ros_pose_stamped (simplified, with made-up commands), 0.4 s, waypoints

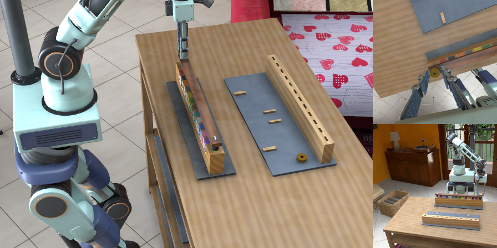R 399 242 150, 0 -1 -100, -8 -100 1, 37. Base. Camera 57 -1341 1169, 17 76 -63, 97 -23 -1
pose: {position: {x: 0.3987, y: 0.2417, z: 0.1497}, orientation: {x: 0.999, y: -0.039, z: 0.001, w: 0.004}}
gripper: {position: 0.0369}
base: {forward: 0.0000, left: 0.0000, turn_left: 0.000}

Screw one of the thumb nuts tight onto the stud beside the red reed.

pose: {position: {x: 0.3984, y: 0.2418, z: 0.1496}, orientation: {x: 0.999, y: -0.039, z: 0.001, w: 0.004}}
gripper: {position: 0.0000}
base: {forward: -0.0001, left: 0.0000, turn_left: 0.000}
